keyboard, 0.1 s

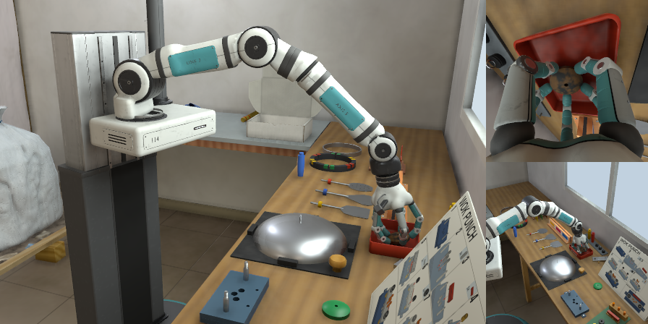R 423 552 1090, 25 97 -6, -3 7 100, 52, tips 0 -35 146, 32 -11 146, 20 27 146, -20 28 146, -34 -11 146. Base. Camera 578, 0 31 95, 100 -1 0

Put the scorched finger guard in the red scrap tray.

> middle 0 2 1
